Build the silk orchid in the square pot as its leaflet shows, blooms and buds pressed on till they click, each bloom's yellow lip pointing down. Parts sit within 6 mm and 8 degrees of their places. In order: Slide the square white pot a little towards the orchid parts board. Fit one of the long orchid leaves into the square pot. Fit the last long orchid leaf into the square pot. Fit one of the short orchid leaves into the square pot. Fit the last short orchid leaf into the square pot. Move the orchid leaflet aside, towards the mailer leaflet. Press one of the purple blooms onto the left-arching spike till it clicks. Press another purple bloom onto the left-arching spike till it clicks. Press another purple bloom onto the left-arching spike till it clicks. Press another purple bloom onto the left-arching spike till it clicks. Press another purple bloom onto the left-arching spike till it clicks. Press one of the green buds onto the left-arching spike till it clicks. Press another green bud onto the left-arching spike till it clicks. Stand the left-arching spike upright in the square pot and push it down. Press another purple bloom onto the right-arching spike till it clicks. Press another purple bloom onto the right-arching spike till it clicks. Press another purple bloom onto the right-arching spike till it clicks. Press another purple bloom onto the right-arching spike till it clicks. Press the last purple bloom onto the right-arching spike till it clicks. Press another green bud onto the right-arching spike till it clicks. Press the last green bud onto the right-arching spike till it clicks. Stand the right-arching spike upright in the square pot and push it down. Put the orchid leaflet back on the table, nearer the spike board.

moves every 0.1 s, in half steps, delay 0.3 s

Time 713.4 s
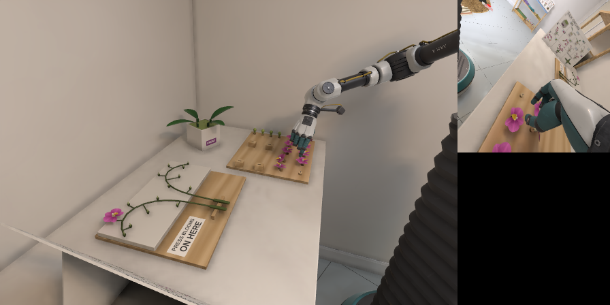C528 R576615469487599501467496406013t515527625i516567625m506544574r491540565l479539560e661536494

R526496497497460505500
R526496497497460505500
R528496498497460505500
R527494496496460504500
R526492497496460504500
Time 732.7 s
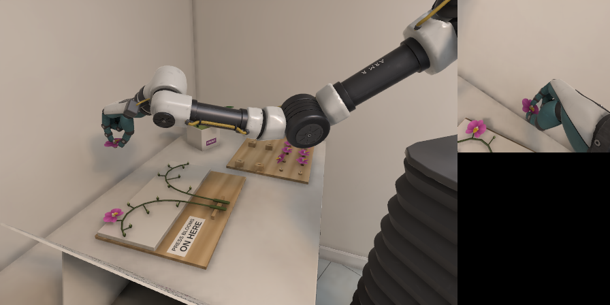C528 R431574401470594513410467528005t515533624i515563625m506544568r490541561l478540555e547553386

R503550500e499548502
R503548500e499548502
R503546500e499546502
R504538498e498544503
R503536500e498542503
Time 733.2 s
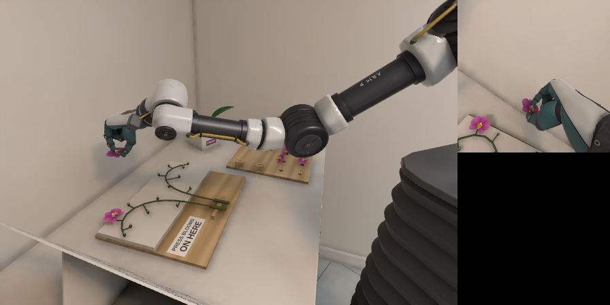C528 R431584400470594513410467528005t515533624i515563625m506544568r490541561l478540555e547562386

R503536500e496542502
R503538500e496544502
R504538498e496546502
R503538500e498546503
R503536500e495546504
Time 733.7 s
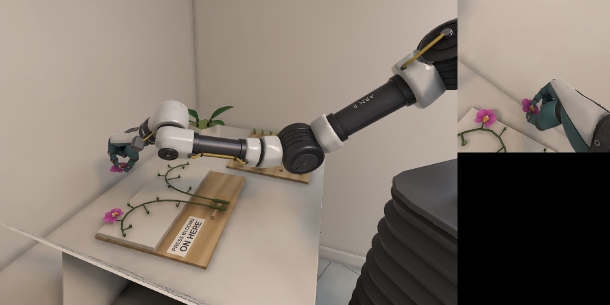C528 R431596400470594513410467528005t515533624i515563625m506544568r490541561l478540555e547574386

R503536500e495548504
R504538498e495550504
R502538497e496550505
R501532498e494548505
R503518500e494540505
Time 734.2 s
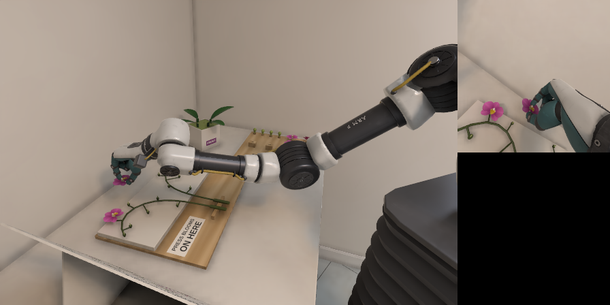C528 R431605401470594513410467528005t515533624i515563625m506544568r490541561l478540555e547586387

R503502500
hold
hold
hold
hold
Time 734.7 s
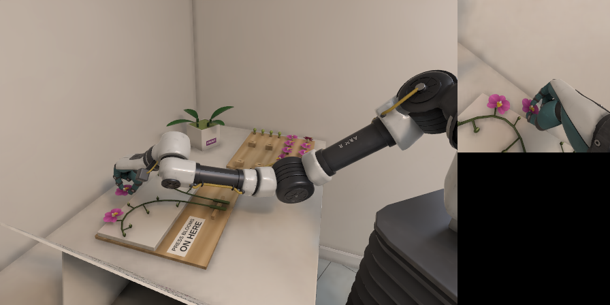C528 R431611400470594513410467528005t515533624i515563625m506544568r490541561l478540555e546594388

R504502498
R506516499500498500500
R509530502
R509536502
R506528502
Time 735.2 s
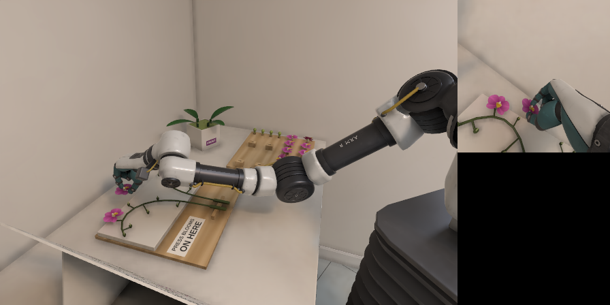C528 R432612400470594513410467528005t515533624i515563625m506544568r490541561l478540555e547594388

R503518500
R501512498
R502510497
R504510498
R504508498
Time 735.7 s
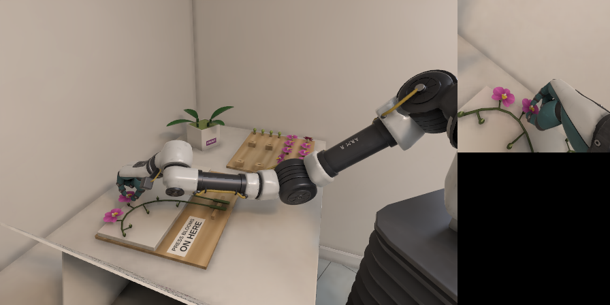C528 R432619401470594513409467527005t515533624i515563625m506544568r490541561l478540555e548596388

hold
hold
Rt501502500i501497499
Rt500501500i500499500
Rt500499500i500501500
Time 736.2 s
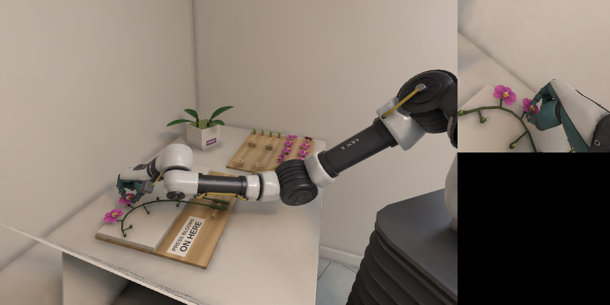C528 R432620401469594513410467527005t515533624i515563625m506544568r490541561l478540555e548596388

Rt500496500i500503500
Rt500494500i500505500
R503498500t500490500i500508500m500500502r500500502l500500502
Rm500499504l501499503
Rt500494500r500500502
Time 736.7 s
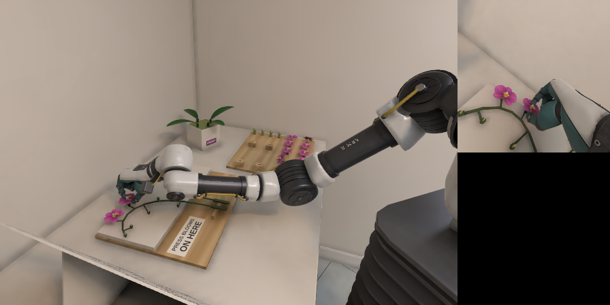C528 R432621401470594513409467527008t515531624i515566625m506544568r490541561l478540555e549596388

Rm500500503r500500502l501499502
Rm500500502r500500502l500500502
Rr500500502
Rm500500501r500500502l500500501
hold
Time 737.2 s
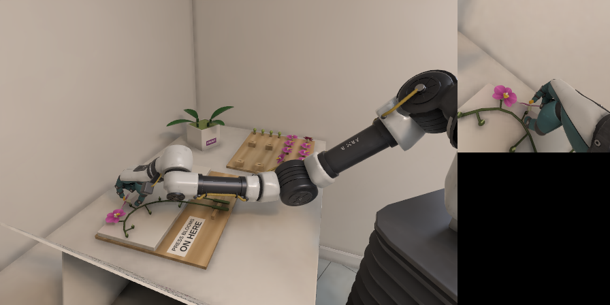C528 R432621401470594513409467527021t515522624i515573625m506543573r490541564l479539558e549596388

hold
R508478496
R514462495
R515460493
R514470495
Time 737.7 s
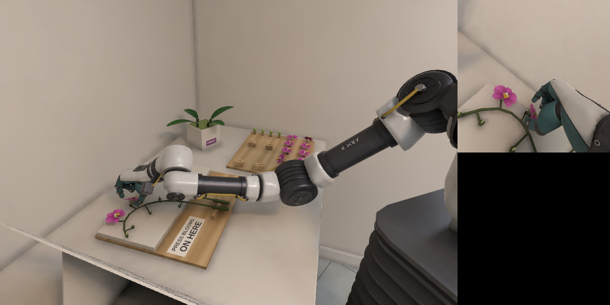C528 R433620401470594513409467527021t515522624i515573625m506543574r490541566l478539560e549596388

R507482498
hold
hold
hold
hold
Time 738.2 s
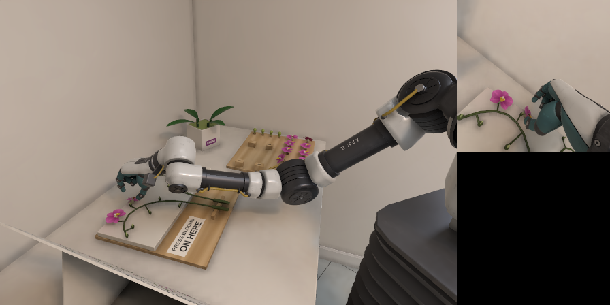C528 R434614400470594513410467527021t515522624i515573625m506543574r490541566l478539560e549596390

R505494504493496500500t500504500i499496500
R506494509486490499500
R505494516478486499500i500495500
R505496516473484500500t500503501i500496500
R504496518471482499500t500501500
R507496518471482499500t501506499i501493499m500500499r500500498l501500498
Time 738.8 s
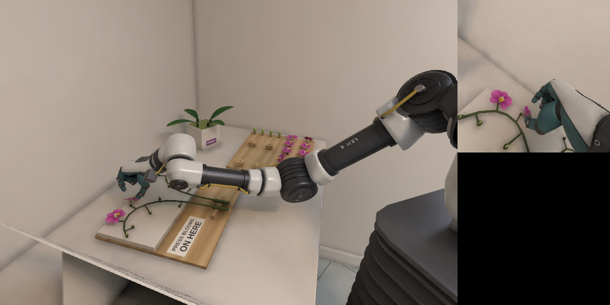C528 R435614401470595506408469525017t515525624i515570625m506543574r490541566l478539560e550595395

R507496518473484500500t500502500i500497500m500500501r500499500l501500500
R507498518473484500500t501506499i501494499m500500499r500500499l500500499
R504498518473484500500t499498501i499502501m500500501r500500501l500500501
R504498518476484499500i499503500
R505498516476484499500
